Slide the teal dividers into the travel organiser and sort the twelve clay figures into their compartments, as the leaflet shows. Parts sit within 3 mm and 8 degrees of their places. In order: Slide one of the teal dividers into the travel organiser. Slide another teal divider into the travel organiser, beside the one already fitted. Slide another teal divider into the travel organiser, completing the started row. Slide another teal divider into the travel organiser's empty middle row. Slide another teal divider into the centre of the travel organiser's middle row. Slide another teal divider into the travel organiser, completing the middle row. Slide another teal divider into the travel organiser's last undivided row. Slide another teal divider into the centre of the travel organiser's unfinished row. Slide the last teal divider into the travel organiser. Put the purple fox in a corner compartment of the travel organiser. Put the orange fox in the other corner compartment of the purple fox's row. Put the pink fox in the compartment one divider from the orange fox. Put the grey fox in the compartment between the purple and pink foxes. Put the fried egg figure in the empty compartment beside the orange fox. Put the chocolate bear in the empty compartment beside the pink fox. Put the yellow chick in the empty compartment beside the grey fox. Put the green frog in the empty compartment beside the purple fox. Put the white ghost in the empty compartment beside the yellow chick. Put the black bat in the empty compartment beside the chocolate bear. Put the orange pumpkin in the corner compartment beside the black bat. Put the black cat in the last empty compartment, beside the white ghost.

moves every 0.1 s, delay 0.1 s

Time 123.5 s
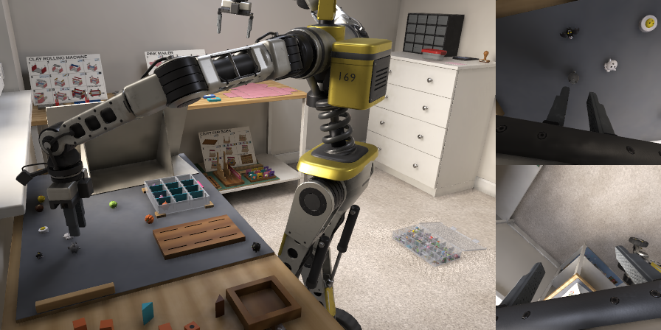C522 R487532695488599508598513486110e557493658 L405620458501600501489500599029e469535455

L498509498
hold
hold
hold
L501502499499503499500
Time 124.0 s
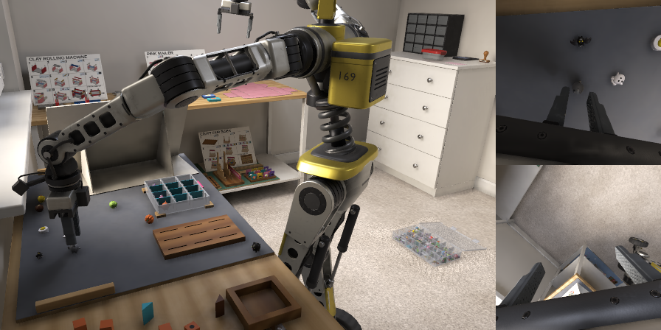C522 R487532695488599509598513486110e557492658 L404624458500600501486499599029e468534456

L501505499499506499500
L501507499500505500500
L501508500
L500506500
L500502500500500500482
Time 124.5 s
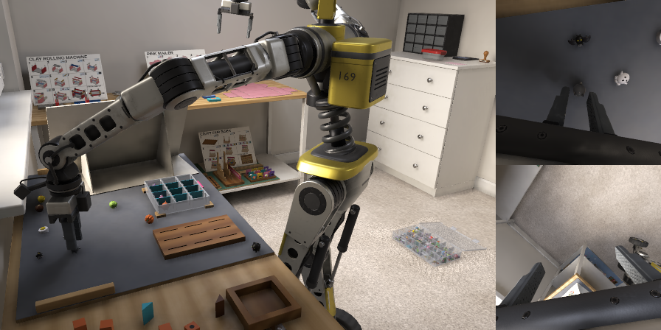C522 R488532695488599508598513486110e557492658 L404627457500600500492500600029e467535457

L500500500
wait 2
L500499500500500500496
L500492500
L500483500
L501477502
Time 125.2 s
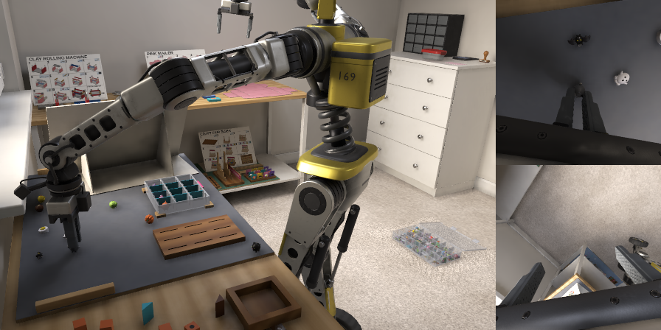C522 R487532695488599508598513486110e557492658 L404626457500600500492500600014e467535456

L504476507500499500500
L510484519500497500500
L516493531500495499500
L521497543500494499500
L525499552500493500500
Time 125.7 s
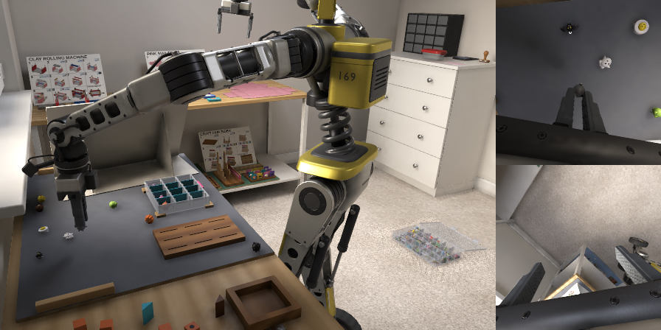C522 R488532695488599508598513486110e557492658 L409616468500600500486500599014e473531450

L528499555500492500500
L529499555500492499500
L528499555501492499500
L527499556501492500500
L528499555500492500500
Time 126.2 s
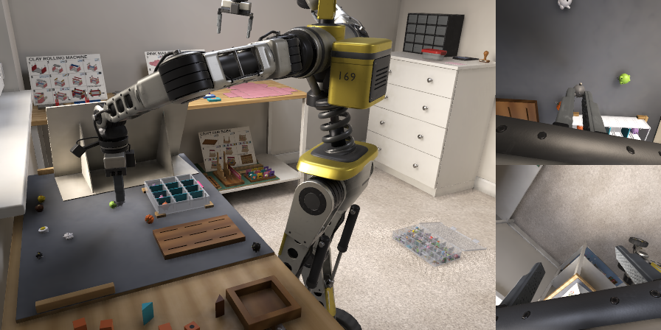C522 R487532695488599508598513486110e557492658 L423615496500600500473501596014e472531451

Re500500499 L528499554500492500500e481502520
L525500549501492500500e480500522
L520500542501494500500
L514505527500496499500
L507509513
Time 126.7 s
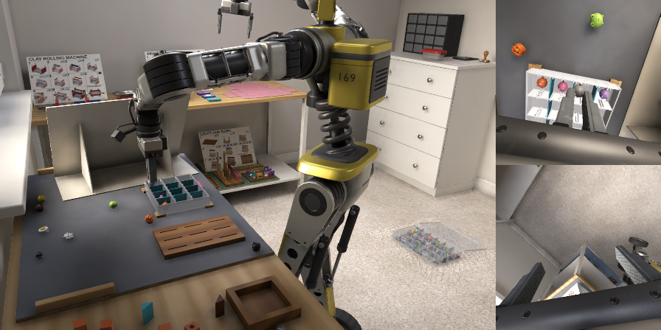C522 R488532695488599508598513486110e556493657 L437615525500600500460500592014e461533464

L502507504
hold
hold
L500503499501499500500
L500508499501499501500
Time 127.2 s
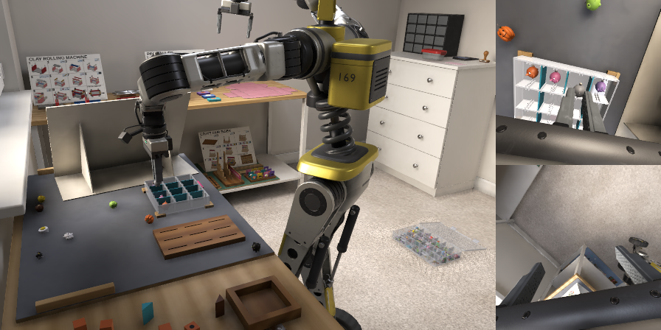C522 R488532695488599508598513486110e556493657 L438618527500600500459500591014e460534465

L500514499
L500518500
L500515500
L500508500
L500504500
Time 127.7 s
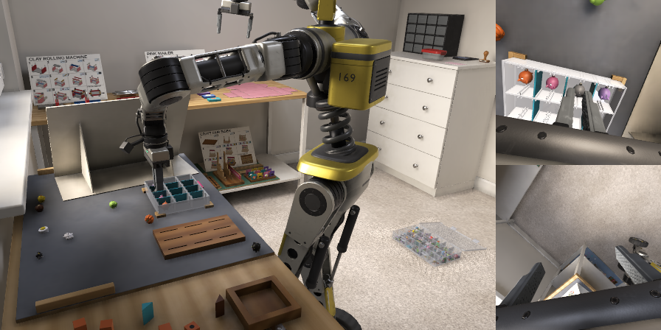C522 R487532695488599508598513486110e556493657 L438625527500600500458499591014e459536466

L500503499
hold
L500500500
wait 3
L500500500500500500510
L500500500500500500503
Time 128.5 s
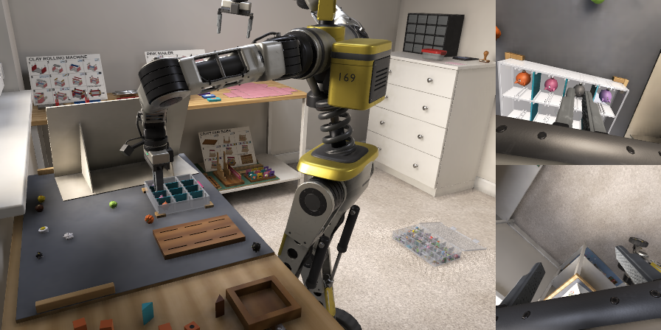C522 R487532695488599508598513486110e556493657 L438626527500600501458499591014e459536466

hold
hold
hold
hold
L500492500
L499485499
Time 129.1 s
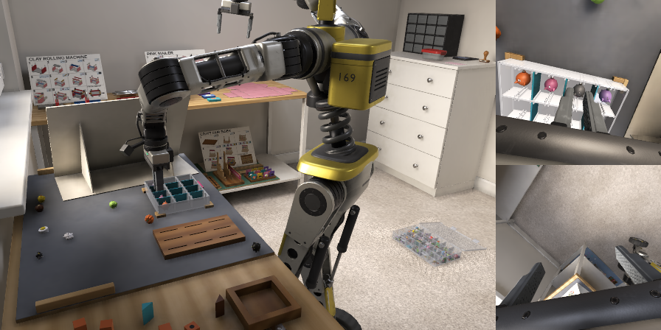C522 R487532695488599508598513486110e556493657 L438626527500600501458499591017e459536466

L494484495499501501500
L487487490499502502500
L474492481499504504500
L464498472498506506517
L457500467497507507500
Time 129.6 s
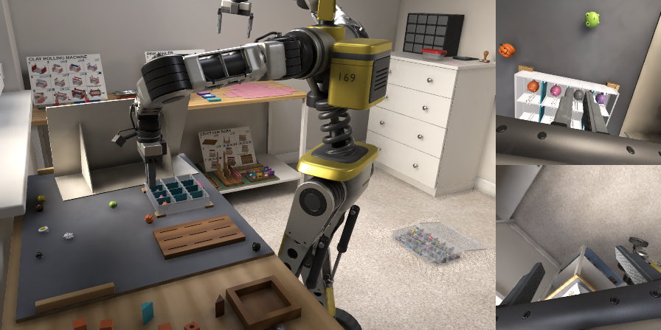C522 R488532695488599508598513486110e556493657 L430619520495600499462499593017e463534461

L453500465497508507500
L452500464497508508500
L452500464498508509500e501498498
L452500464498508509500e500498500
L452500465498508509500e496500504
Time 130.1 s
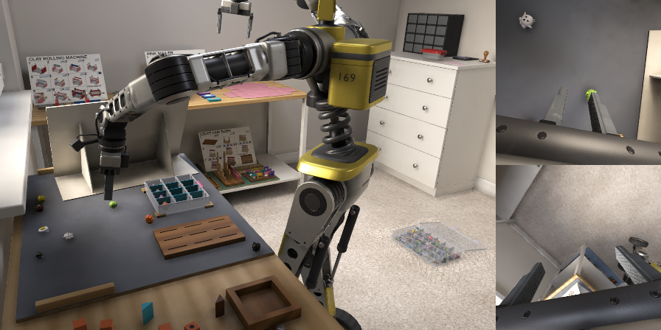C522 R487532695488599508598513486110e557492657 L404619500480598496477499597034e464533460

L453500465498508508500
L454499467499508508500
L461503472499506507500
L470506480499504506500
L480510490500503504500
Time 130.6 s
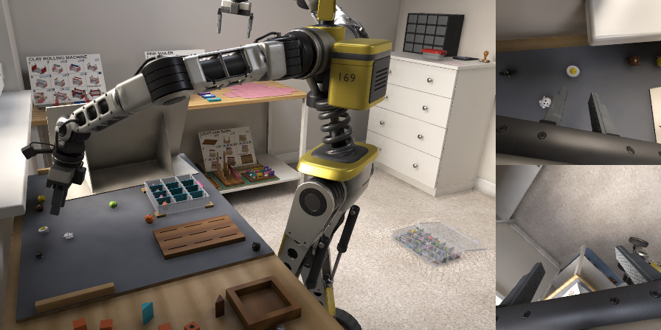C522 R488532695488599509598513486110e556493657 L381620482466594497490500599034e460536465

L489512496
L495508500
hold
hold
hold
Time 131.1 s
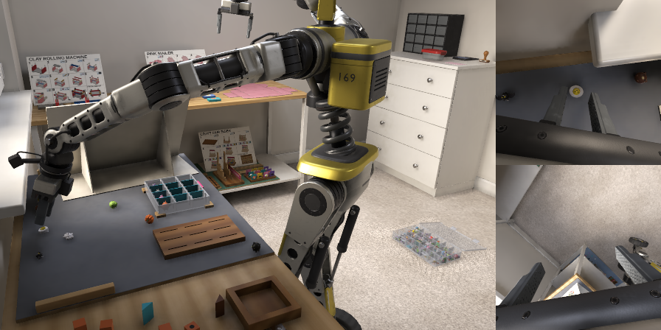C522 R487532695488599508598513486110e556493657 L376623480464593498492500600034e459539468

L498510498500498500500
L495519497500497500500
L495517499
L496511499
L498505499
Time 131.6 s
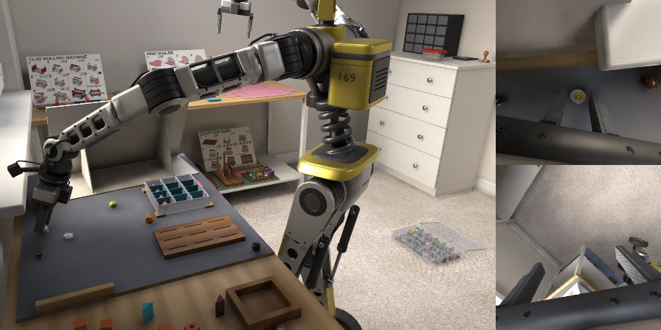C522 R487532695488599508598513486110e556493657 L375630479464593497489500599034e456544473

L499502500500500500482
hold
L500500500
hold
L500498500
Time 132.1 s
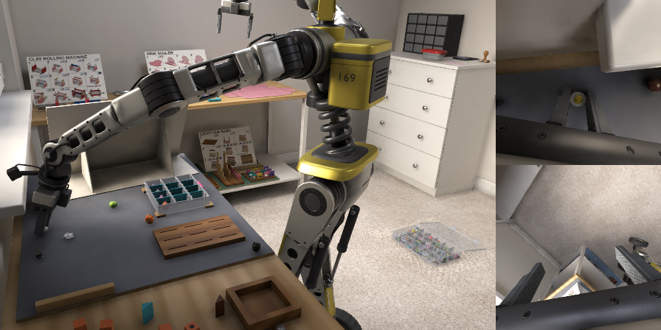C522 R487532695488599508598513486110e556493657 L374631479464593497489500599024e456544474

L503492500
L507484500
L510476501
L512472502500501499500
L516476508500505499500
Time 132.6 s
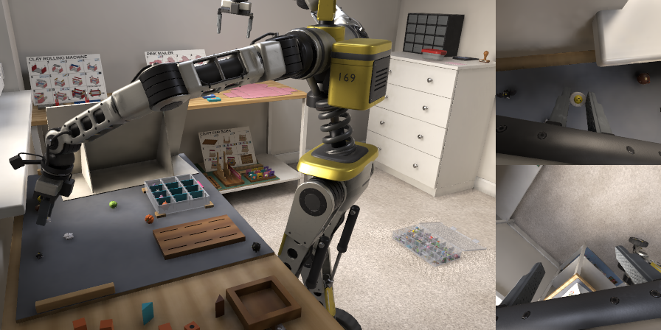C522 R488532695488599508598513486110e556493657 L378621480464593497490500599024e460537465

L522484515500511500500
L532493525500520500500
L542498534500528500500
L548500540500533500500
L551501542500535499500
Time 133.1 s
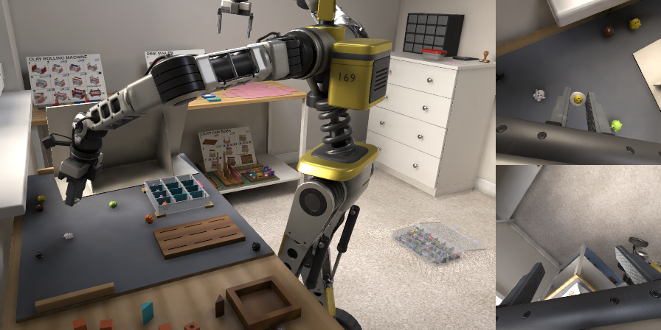C522 R488532695488599508598513486110e556493657 L397616495465593511531501595024e470533453

L551501542500534499500
L548502539501532499500
L538505531501526499500
L527510521500518499500
L514517512500510500500
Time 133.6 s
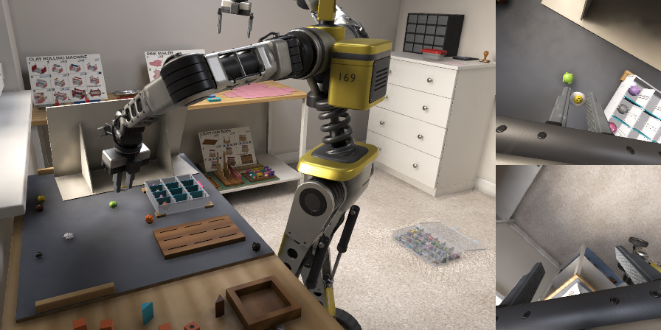C522 R488532695488599508598513486110e556493657 L420618514476593526575500566024e473532450

L505523505500504500500
L501522500
L501518500e491502507
L500510500
hold
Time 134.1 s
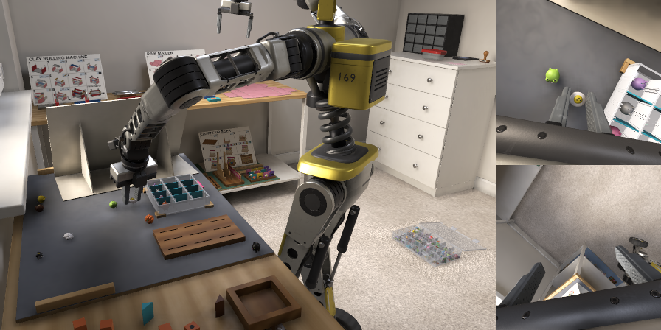C522 R487532695488599508598513486110e556493657 L421628515477593528577500564024e469534454

hold
hold
L500504499
L500507500
L500506500
L500502500500500500510
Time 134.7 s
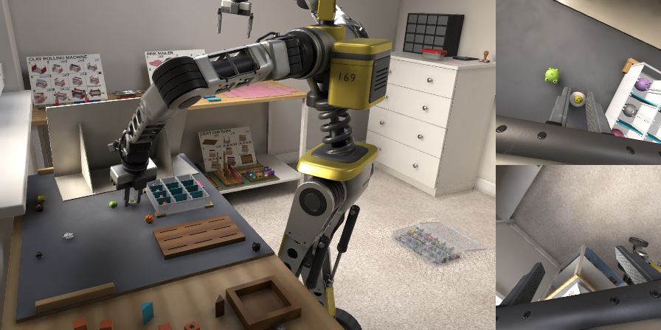C522 R488532695488599508598513486110e556493657 L421630515477593527577500564024e469535455

L500500500500500500509
hold
hold
L500499500
L501494499
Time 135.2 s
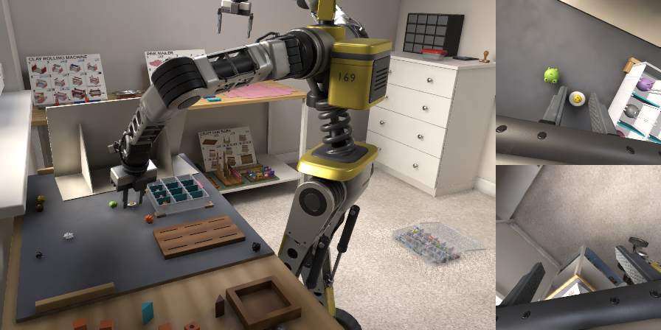C522 R487532695488599508598513486110e556493657 L421630515477594527577500564034e469535455

L503488497
L503483496496500496500
L502481496491500492500
L500485501486500488500
L498491503482500486500
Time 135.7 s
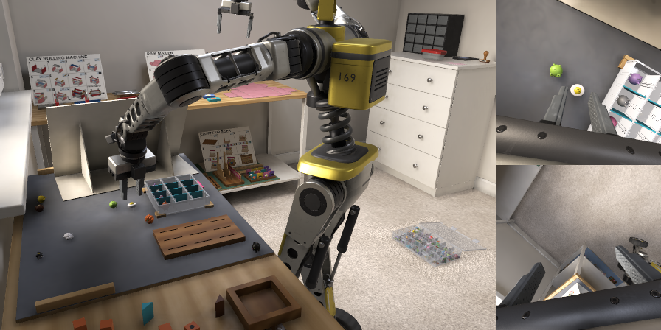C522 R488532695488599508598513486110e556493657 L422623513485597518577500564033e470533453

L497496504481500485500
L497499503482500486484
L499505501488500491500e481501529
L501509500494500496500e490502517
L501507499e496502507
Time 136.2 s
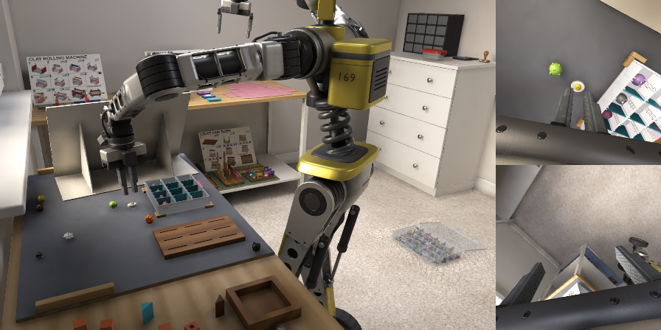C522 R487532695488599509598513486110e557492658 L421623515508599490577500564017e457535470

hold
L499500500500500500500
L500500500
hold
hold
L500509499500501500500
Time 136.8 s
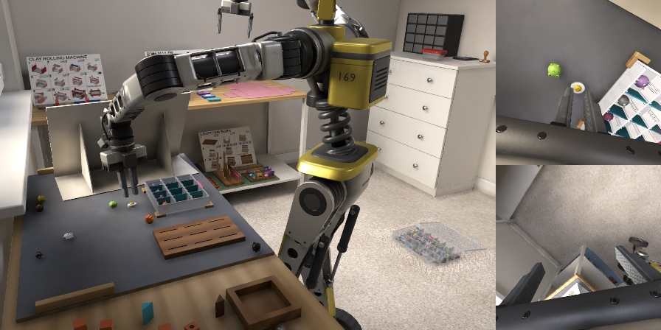C522 R488532695488599508598513486110e557492657 L421624514509599489577500564017e456535471

L501518498
L501516498501501500500
L501510499
L500505499500500500500
L500502500500500500497
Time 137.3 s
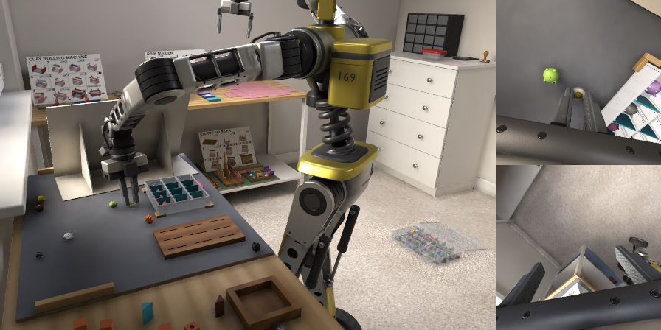C522 R487532695488599508598513486110e557492657 L422630514509599490578500563017e456537472

L500502500500500500496
hold
L501502500500500500497
hold
hold
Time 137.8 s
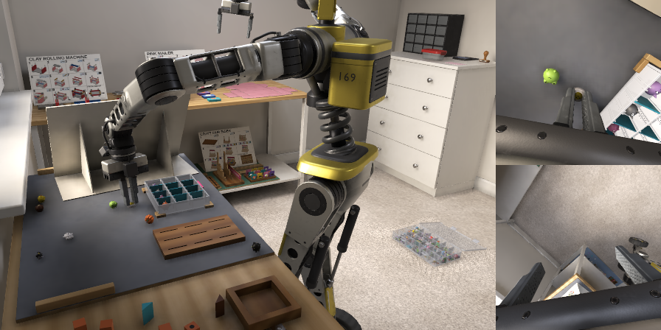C522 R488532695488599508598513486110e557492657 L421630514508599489578500563013e456537472

L501501500
L500495500
L500486501
L498476503
L499471503500502500500
L505476502500510499500
